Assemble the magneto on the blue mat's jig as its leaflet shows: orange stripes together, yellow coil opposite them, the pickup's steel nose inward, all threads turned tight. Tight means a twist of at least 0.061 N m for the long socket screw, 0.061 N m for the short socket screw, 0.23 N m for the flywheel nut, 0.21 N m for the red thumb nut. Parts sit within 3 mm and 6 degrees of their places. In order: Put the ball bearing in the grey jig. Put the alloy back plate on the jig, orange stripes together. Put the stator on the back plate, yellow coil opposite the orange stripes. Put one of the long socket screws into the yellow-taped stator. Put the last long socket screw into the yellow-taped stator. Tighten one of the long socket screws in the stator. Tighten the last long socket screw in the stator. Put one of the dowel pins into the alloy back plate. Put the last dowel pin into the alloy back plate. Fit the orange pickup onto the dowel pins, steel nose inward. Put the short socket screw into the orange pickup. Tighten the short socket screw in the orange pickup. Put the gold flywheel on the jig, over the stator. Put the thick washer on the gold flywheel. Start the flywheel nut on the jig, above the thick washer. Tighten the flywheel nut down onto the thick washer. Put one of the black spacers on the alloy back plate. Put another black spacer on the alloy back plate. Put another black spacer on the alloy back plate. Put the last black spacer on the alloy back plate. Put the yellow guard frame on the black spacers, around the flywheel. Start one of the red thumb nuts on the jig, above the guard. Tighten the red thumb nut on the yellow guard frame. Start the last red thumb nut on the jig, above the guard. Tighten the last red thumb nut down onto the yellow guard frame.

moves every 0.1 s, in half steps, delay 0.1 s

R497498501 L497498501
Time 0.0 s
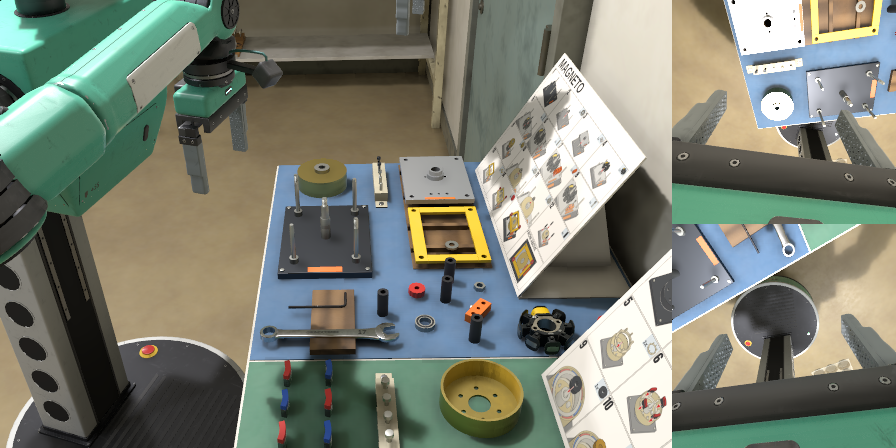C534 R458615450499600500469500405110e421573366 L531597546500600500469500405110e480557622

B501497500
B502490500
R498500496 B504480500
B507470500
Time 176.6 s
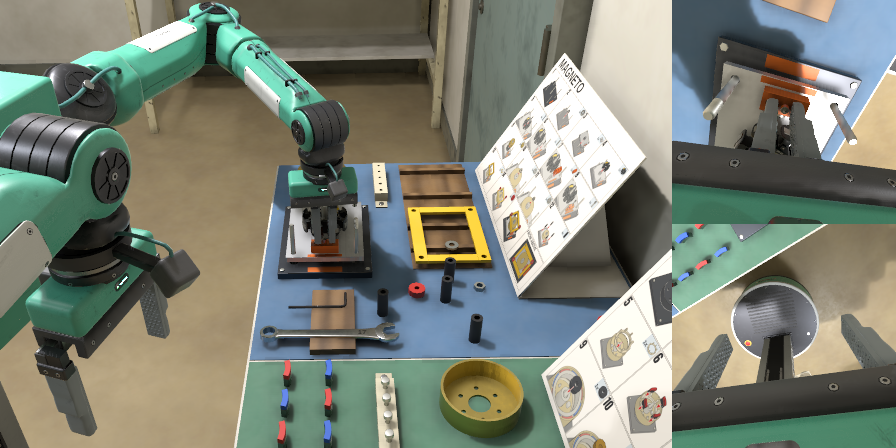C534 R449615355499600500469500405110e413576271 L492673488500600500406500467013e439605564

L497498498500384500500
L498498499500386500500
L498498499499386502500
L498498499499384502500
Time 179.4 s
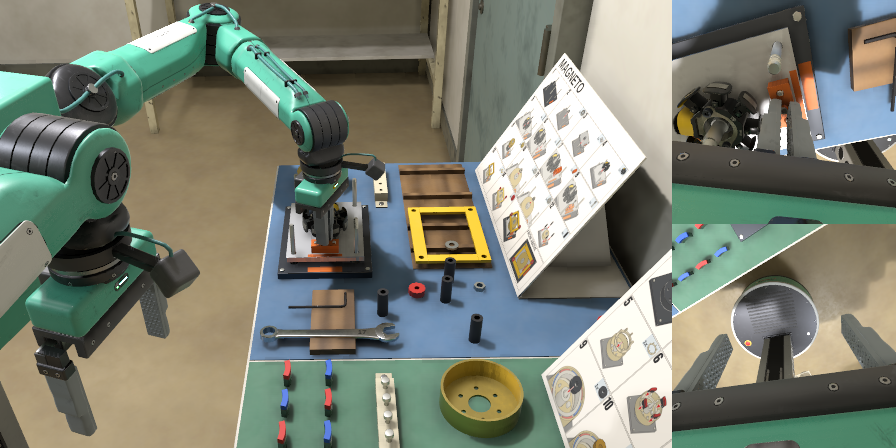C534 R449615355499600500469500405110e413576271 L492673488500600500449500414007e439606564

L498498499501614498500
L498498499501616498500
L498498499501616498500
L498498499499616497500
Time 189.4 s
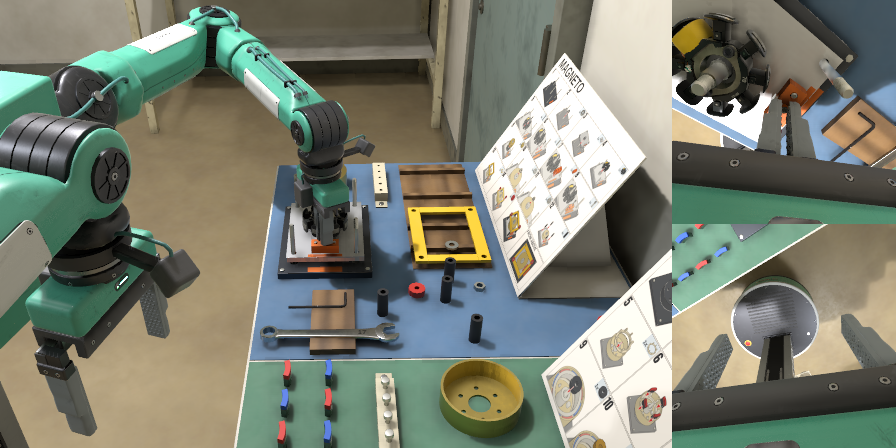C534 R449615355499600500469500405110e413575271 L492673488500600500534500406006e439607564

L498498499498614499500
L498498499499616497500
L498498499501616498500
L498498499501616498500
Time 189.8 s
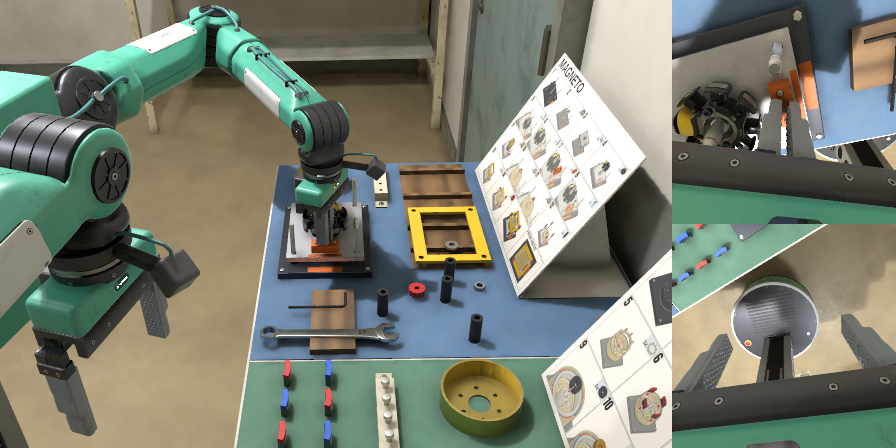C534 R449615355499600500469500405110e413575271 L492673488500600500449500414006e438607564

L498498499500616500500
L498498499500616500500
L497498498499614497500
L497498498499614497500
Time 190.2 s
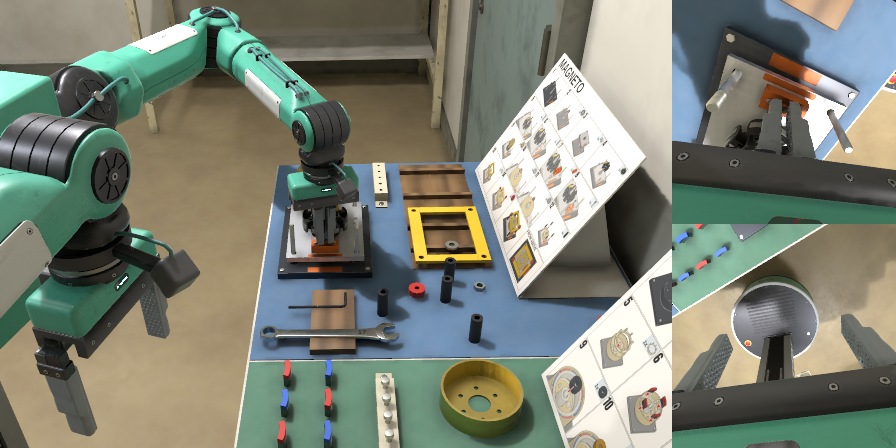C534 R449615355499600500469500405110e413575271 L492673488499600500400499496006e439607564

L497498498500616500500
L497498498500616500500
L497498498500616500500
L497498498501616498500
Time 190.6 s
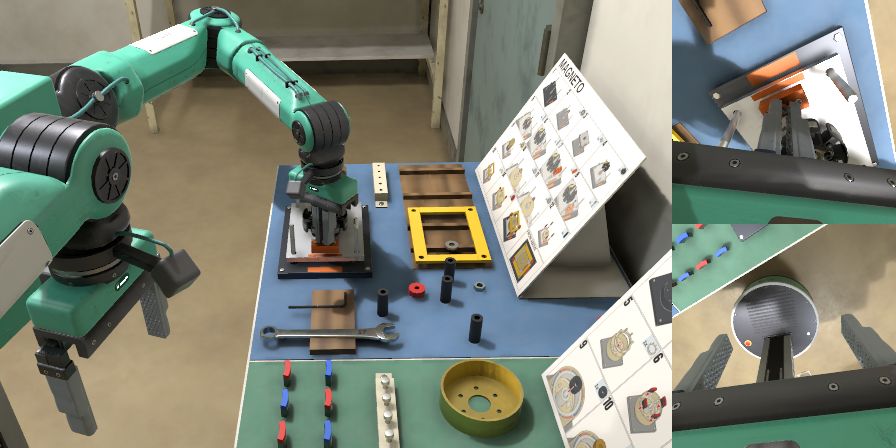C534 R449615355499600500469500405110e413575271 L492673488499600500433499575006e439608564

L497498498498614499500
L497498498498614499500
L497498498500616500500
L497498501500600500510
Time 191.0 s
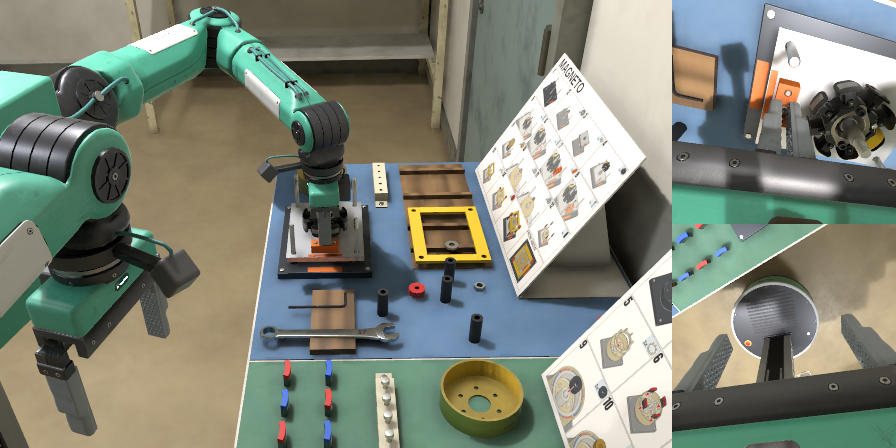C534 R449615355499600500469500405110e413575271 L492673488500600500515500599006e439607564

L497498501500518500506
L497498498500430500500
L498496499500390500500
L498496499500384500500
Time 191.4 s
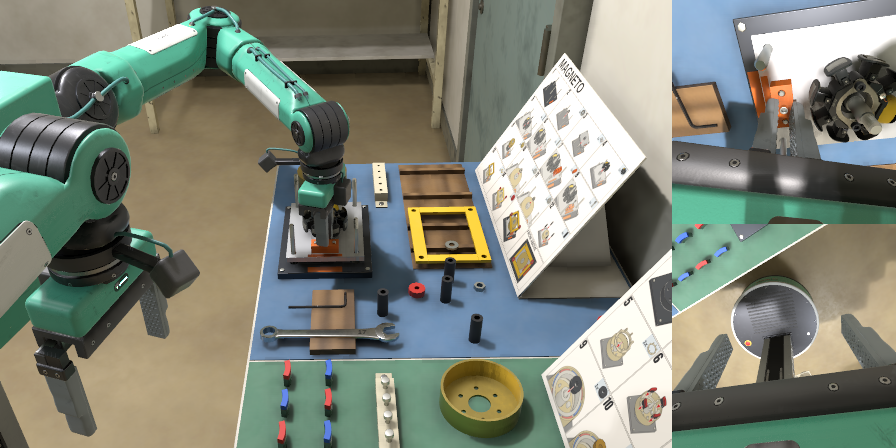C534 R449615355499600500469500405110e413575271 L492673488500600500520500598012e439607564

L497498501500384500500
L497498501500384500500
L498498499500386500500
L498498499500386500500
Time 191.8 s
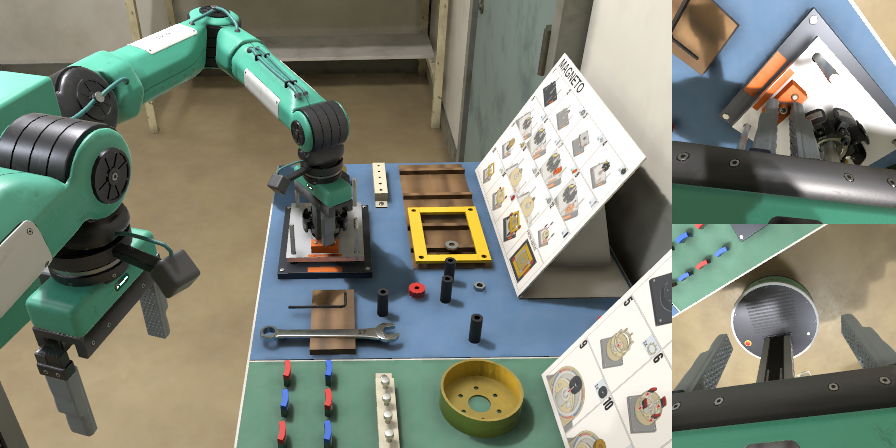C534 R449615355499600500469500405110e413575271 L492673488500600500428500570012e439607564

L498498499500384500500
L498498499499384502500
L496498499499384502500
L497498501500384500500e504500498
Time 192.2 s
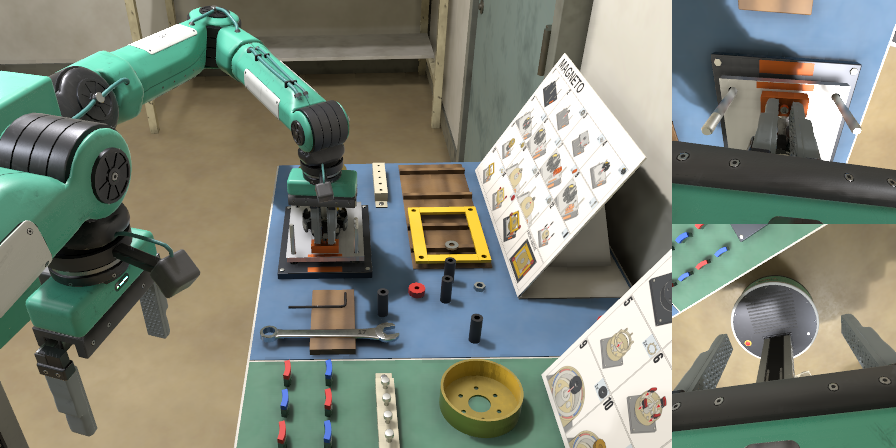C534 R449615355499600500469500405110e413575271 L492673488500600500400500500012e439607564

L498498499500386500500
L498496499500386500500
L497498498499384502500
L497498498499384502500
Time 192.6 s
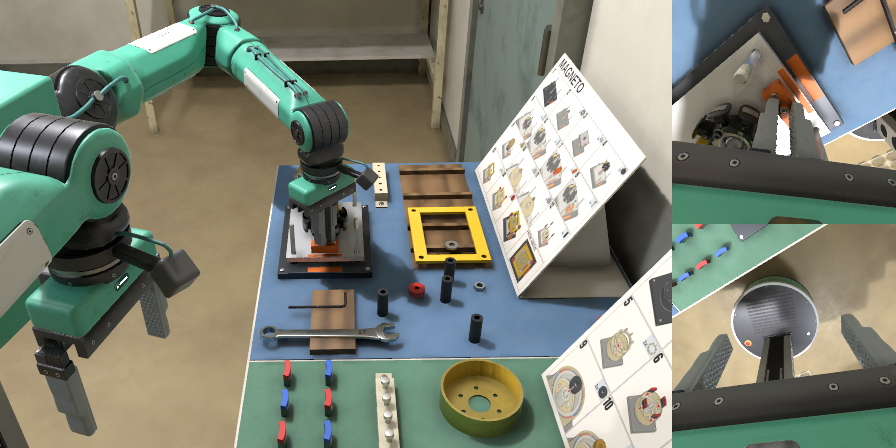C534 R449615355499600500469500405110e413575271 L492673488500600500436500423012e438606564

L498498499500384500500
L497498501500384500500
L497498501499386502500
L498498499499386502500
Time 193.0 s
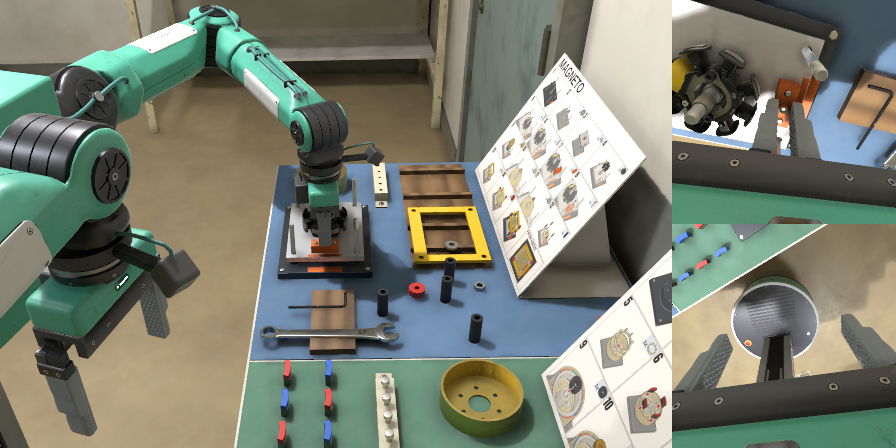C534 R449615355499600500469500405110e413575271 L492673488500600500520500402012e438607564

L498498499500384500500
L498498499500384500500
L498496499500384500500
L498496499500392500500
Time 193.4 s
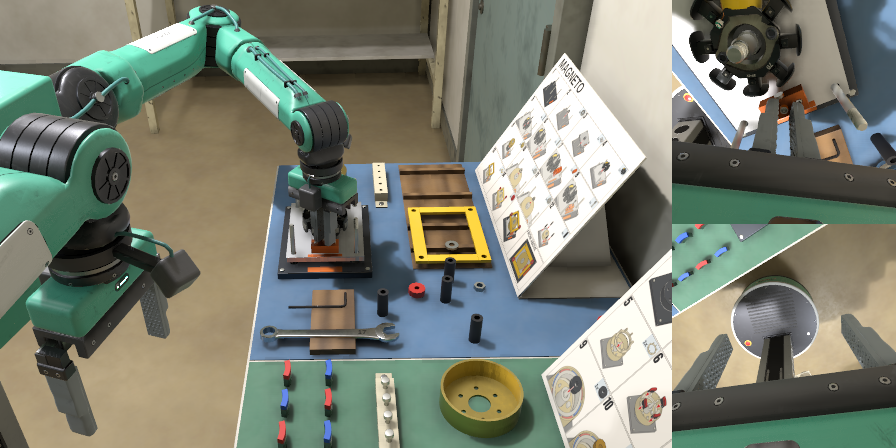C534 R449615355499600500469500405110e413575271 L492673488500600500593500463012e439607564

L497498501500434500500
L496498499500478500500
hold
L498498499
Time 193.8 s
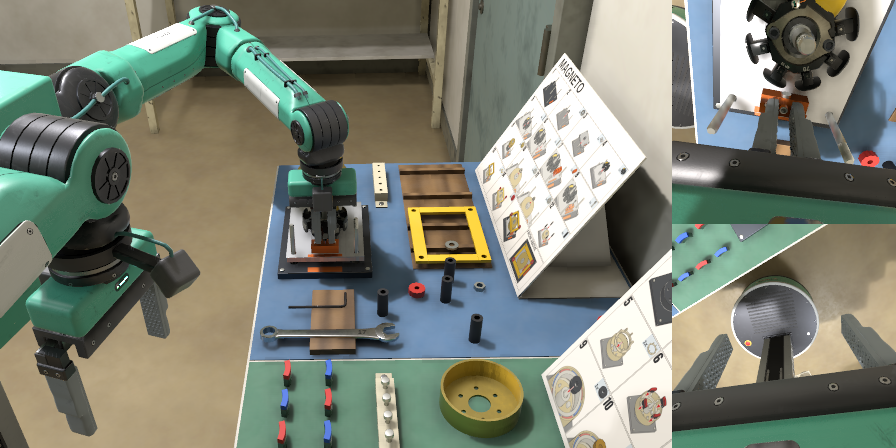C534 R449615355499600500469500405110e413575271 L491673488500600500600500503012e438607564

hold
hold
L498498499500550500488
L498498499500598500500
L498498499501614498500
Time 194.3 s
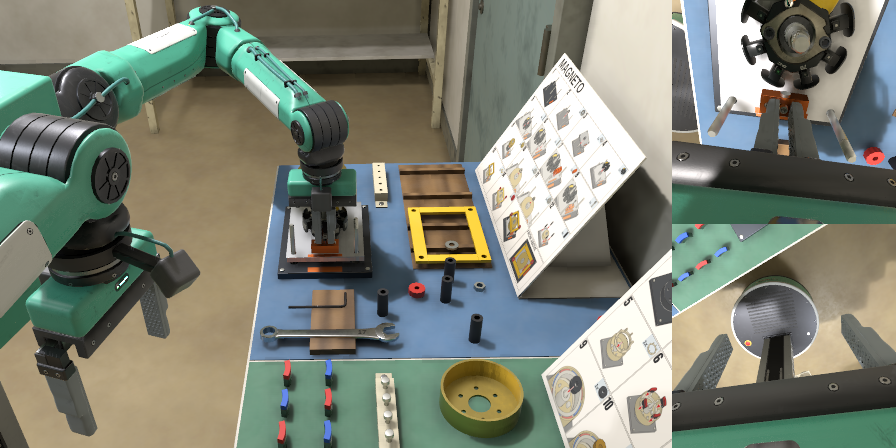C534 R449615355499600500469500405110e413575271 L492673488500600500599500487007e439607564

L498498499501616498500
L498498499500616500500
L498498499500614500500
L498498499500614500500
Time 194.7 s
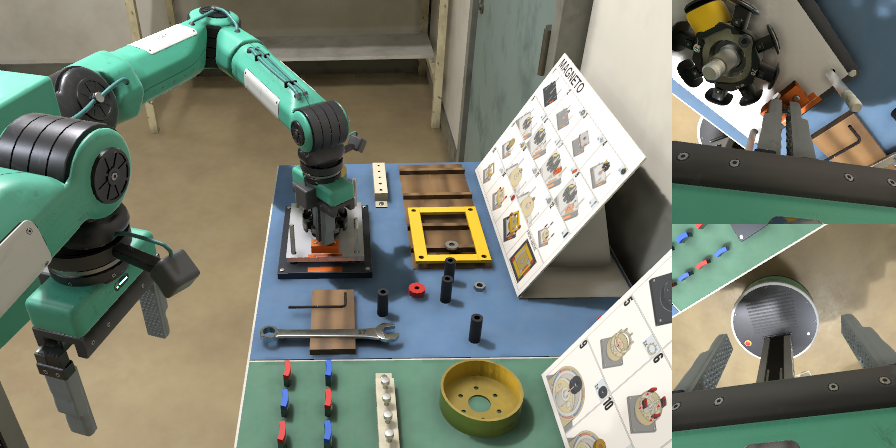C534 R449615355499600500469500405110e413575271 L492673488500600500554500416006e439607564

L498498499499616497500
L498498499499616497500
L498498499500616500500
L498498499500616500500
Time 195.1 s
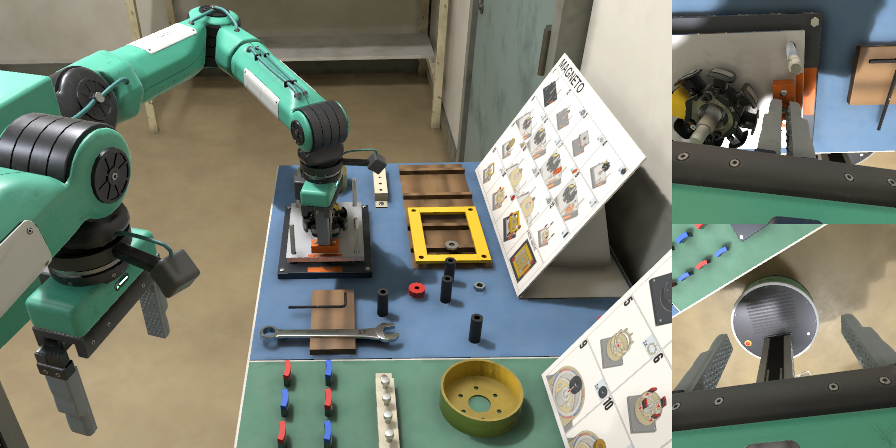C534 R449615355499600500469500405110e413575271 L492673488500600500459500409006e439607564

L498498499501614498500
L498498499501614498500
L498498499501616498500
L498498499498616499500
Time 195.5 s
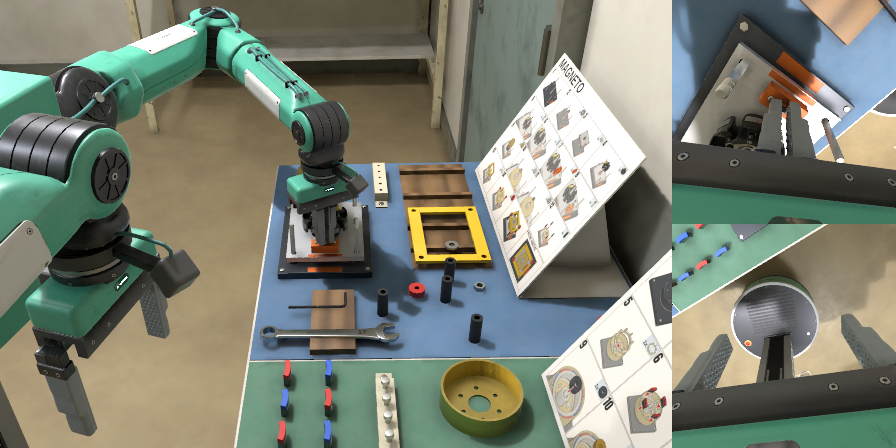C534 R449615355499600500469500405110e413575271 L492673488499600500403500474006e439608564

L498498499498616499500
L497498498501616498500
L498498499501614498500
L498496499500614500500
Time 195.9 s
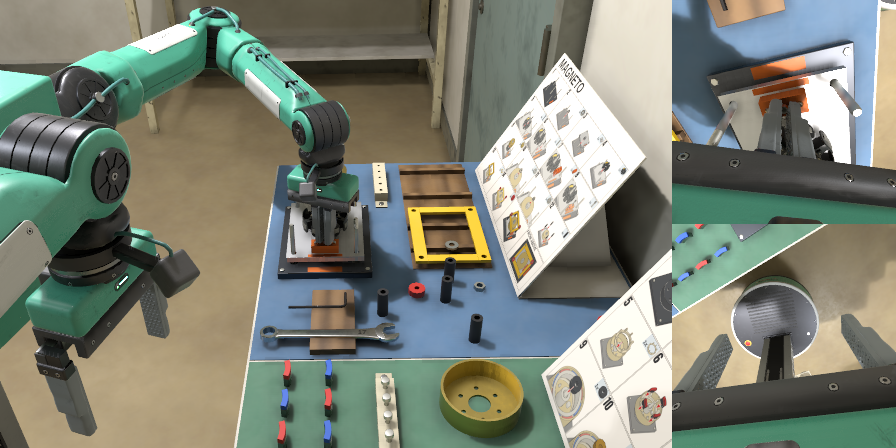C534 R449615355499600500469500405110e413575271 L492673488500600500413500549006e439608564

L498496499498616499500
L498496499499616497500
L498496499501616498500
L498496499500616500500
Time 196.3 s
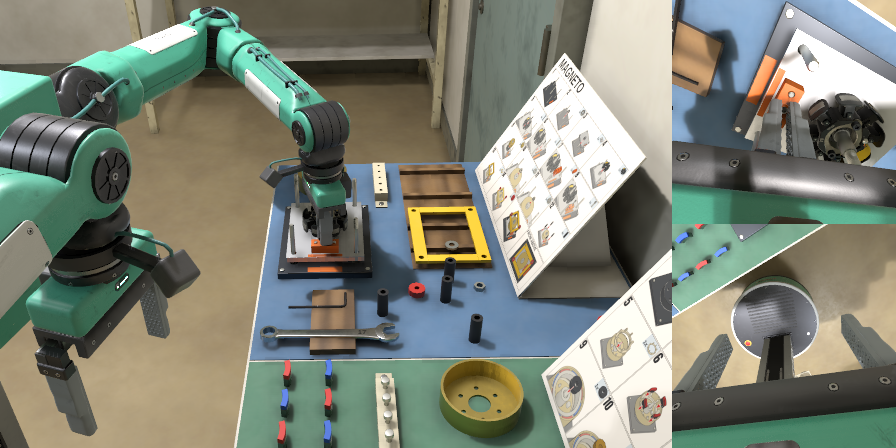C534 R449615355499600500469500405110e413575271 L492673488500600500482500598006e439607564

L498496499500598500510
L498496499498516499506
L497496498498430499500e502494501
L496498499500392500500
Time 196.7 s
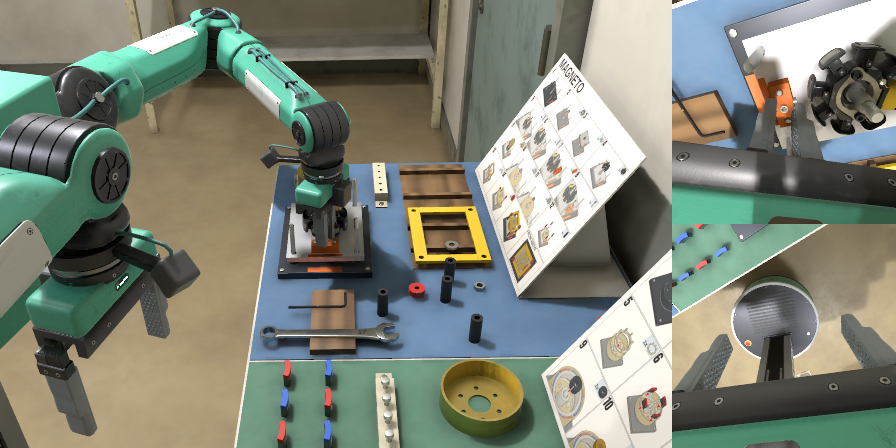C534 R449615355499600500469500405110e413575271 L492673488500600500529500596012e439607564

L497498501500386500500
L497500501500384500500
L498498499500384500500
L498498499499384502500
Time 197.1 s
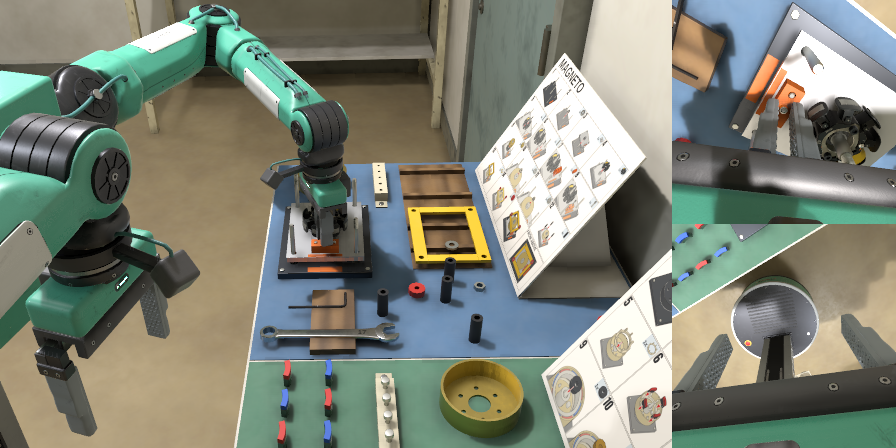C534 R449615355499600500469500405110e413575271 L492673488500600500445500584012e439606564

L498498499501384503500
L497498501502384501500
L496498499500386500500
L497498498500386500500
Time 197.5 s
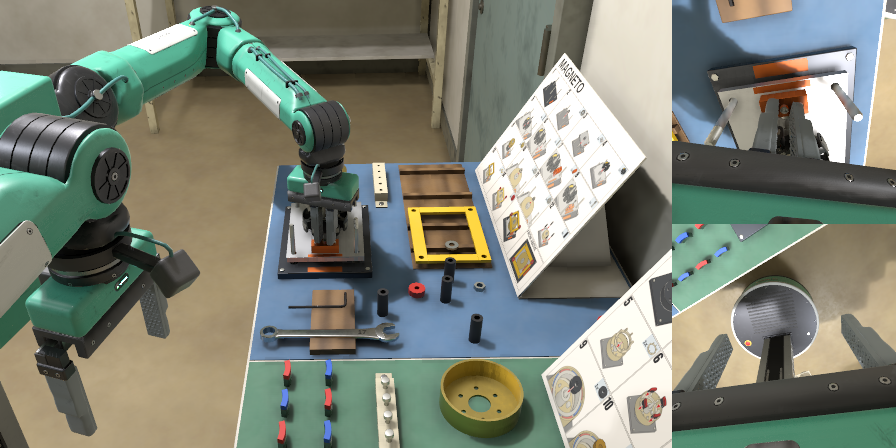C534 R449615355499600500469500405110e413575271 L492673488500600500402500521012e439607564

L498496499500384500500
L498498499500384500500
L498498499499384502500
L498498499499384502500
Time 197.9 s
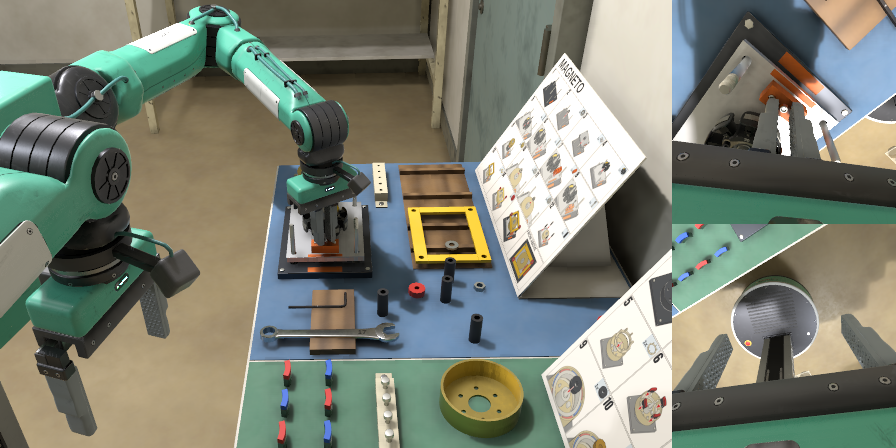C534 R449615355499600500469500405110e413575271 L492673488500600500421500438012e439607564

L497498501500386500500
L497498501500386500500
L498496499500384500500
L498498499500384500500
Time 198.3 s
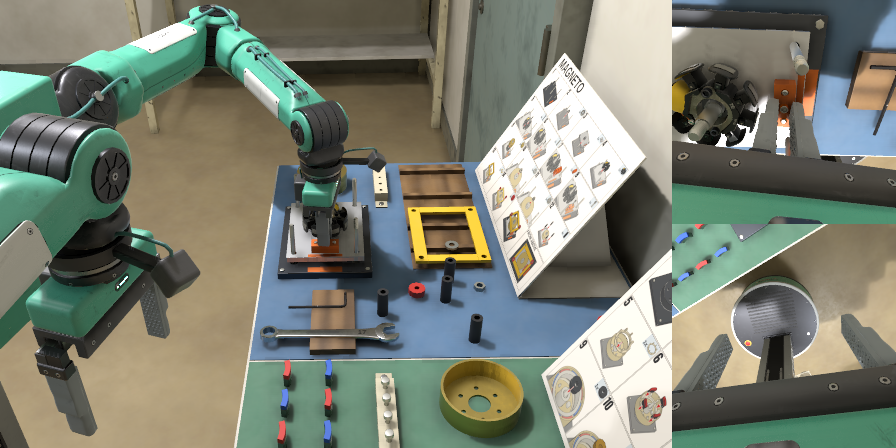C534 R449615355499600500469500405110e413575271 L492673488500600500497500400012e438607564

L497498498499384502500
L497498498499384502500
L497498501500386500500
L497498501500386500500
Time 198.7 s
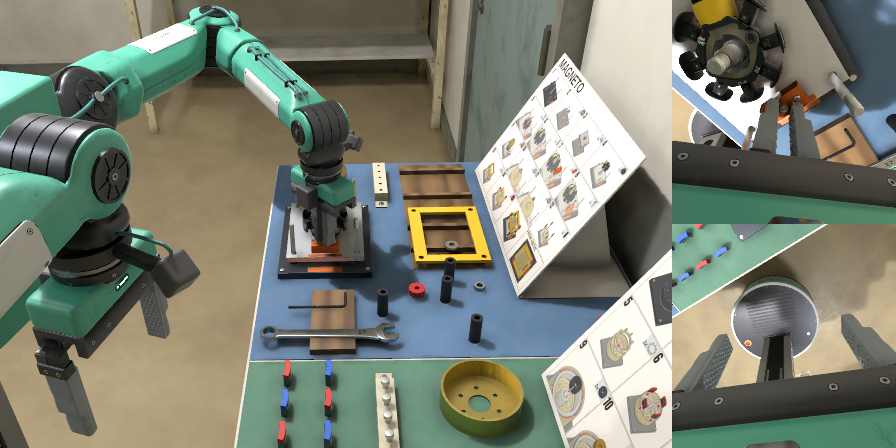C534 R449615355499600500469500405110e413575271 L492673488500600500576500435012e439607564

L498498499500400500488
L498498499500482500500
L498498499500570500500
L498498499501608498500
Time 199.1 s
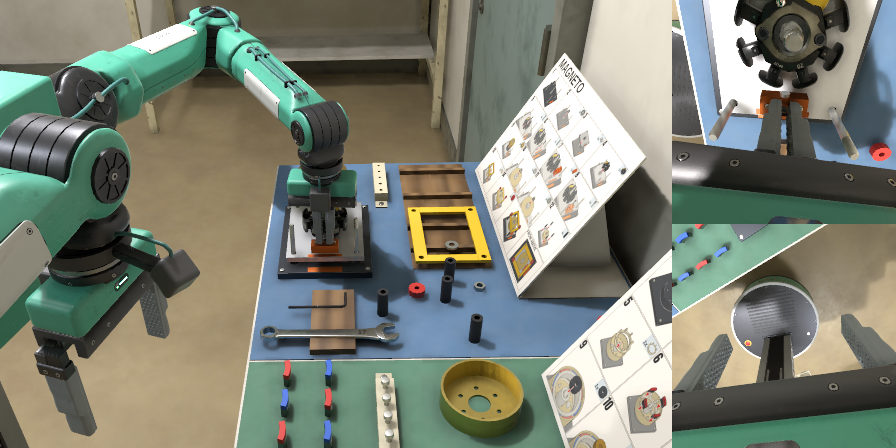C534 R449615355499600500469500405110e413575271 L492673488500600500597500477006e439607564

L498498499501616498500
L498498499500616500500
L498498499500616500500
L498498499498616499500
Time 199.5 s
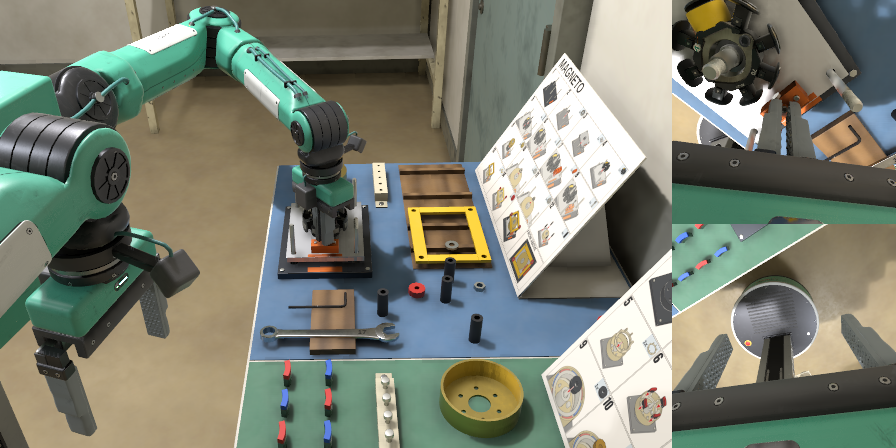C534 R449615355499600500469500405110e413575271 L492673488500600500554500416006e439607564

L498498499498616499500
L498498499501616498500
L498498499500464500500
hold
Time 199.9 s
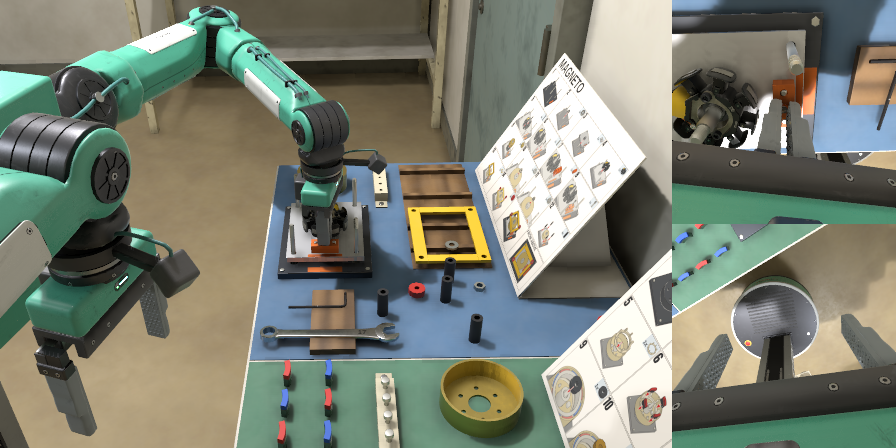C534 R449615355499600500469500405110e413575271 L492673488500600500471500404006e439607564

hold
L496498499500492500500
hold
L496498499500506500500
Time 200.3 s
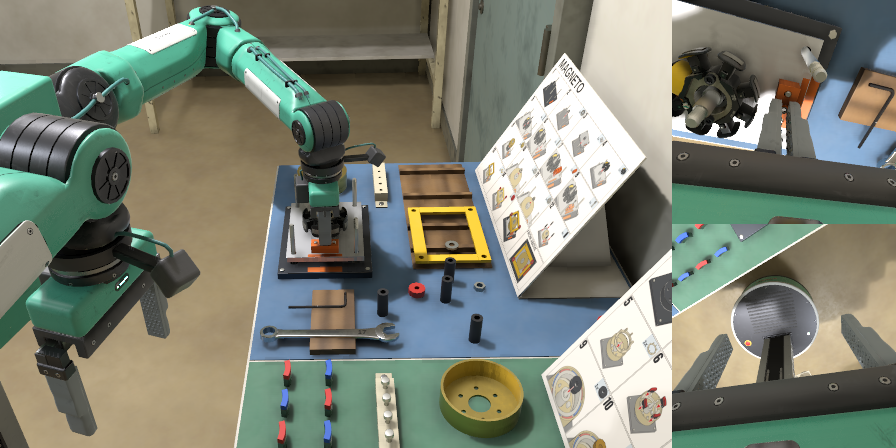C534 R449615355499600500469500405110e413575271 L492673488500600500507500400006e438607564

L496498499500520500500
L496498499500532500500
L496498499501538498500
L496498499501536498500
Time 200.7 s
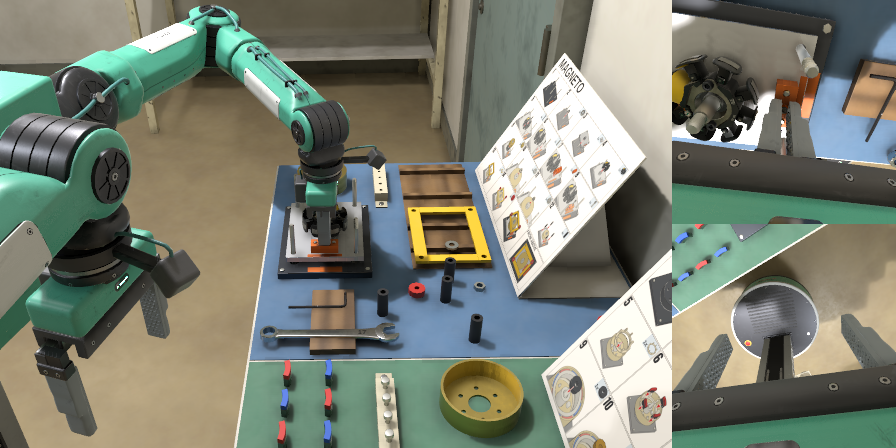C534 R449615355499600500469500405110e413575271 L491673488500600499494499400006e438607564

L498498499500528500500
L498498499500520500500
L498498499500514500500
L498498499500510500500
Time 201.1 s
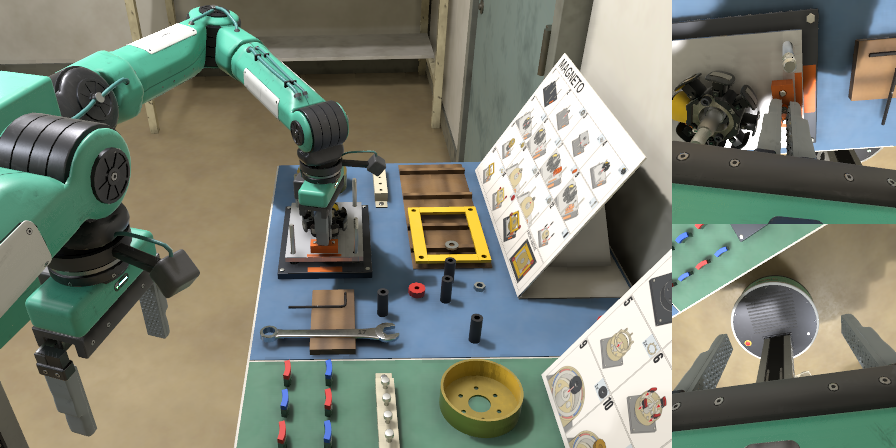C534 R449615355499600500469500405110e413575271 L491673488500600500473500404006e438607564

hold
hold
L498498499500502500510
L498498499500500500508
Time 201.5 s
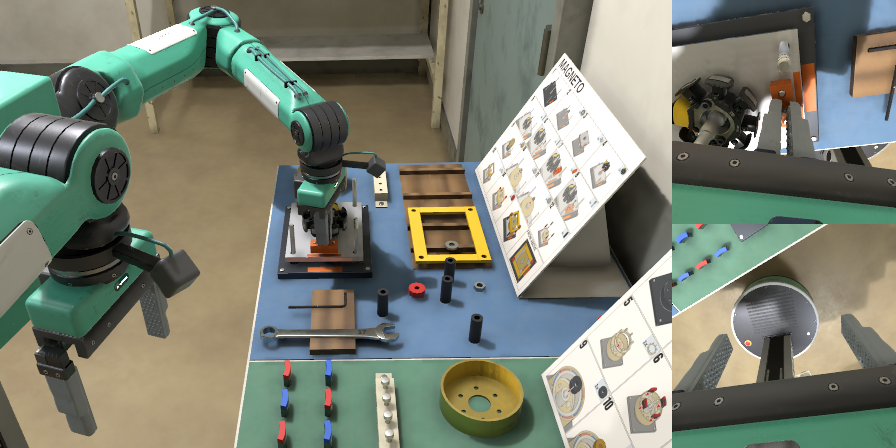C534 R449615355499600500469500405110e413575271 L491673488500600500469500405006e439607564

hold
hold
L496492499
L496478499
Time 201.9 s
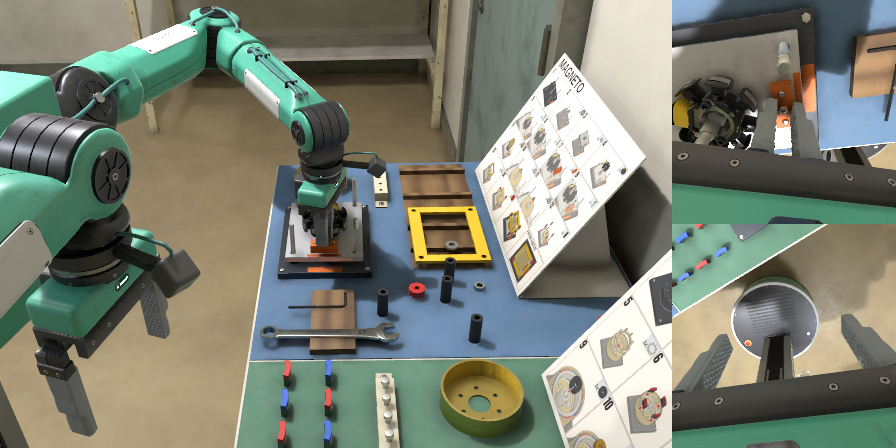C534 R449615355499600500469500405110e413575271 L491673488500600500469500405014e439607564

L498460503
L499442509500502500500
L497438527501506498506
L495452564501514498500
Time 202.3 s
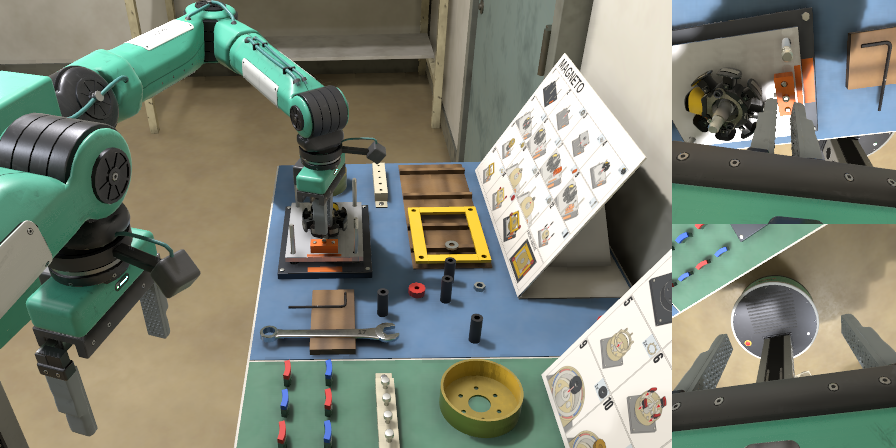C534 R449615355499600500469500405110e413575271 L491663490500600500468500405016e435600565

L495470600500520500507e423370511
L496486620500524500500
L495498629500526500508
L496504632500526500500
